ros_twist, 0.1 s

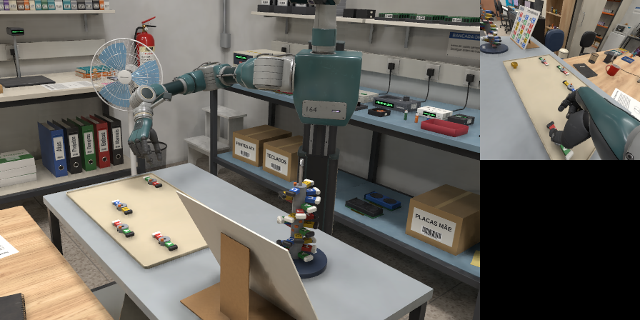R 235 -497 944, 4 41 -91, 100 -7 2, 23, tips 14 20 124, 15 74 125, 6 43 74, -10 40 66, -21 39 59. Base. Camera 1581 106 1457, -92 -22 -33, -24 97 2

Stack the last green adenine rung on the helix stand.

twist: {linear: {x: -0.013, y: -0.034, z: -0.106}, angular: {x: 0.00, y: 0.00, z: 0.00}}
gripper: {position: 0.023}
thumb: {thumb_x: 0.000, thumb_y: 0.000, thumb_z: 0.000}
index: {index_x: 0.000, index_y: 0.000, index_z: 0.000}
middle: {middle_x: 0.000, middle_y: 0.000, middle_z: 0.000}
ring: {ring_x: 0.000, ring_y: 0.000, ring_z: 0.000}
little: {little_x: 0.000, little_y: 0.000, little_z: 0.000}
cmd_vel: {linear: {x: 0.000, y: 0.000}, angular: {z: 0.00}}
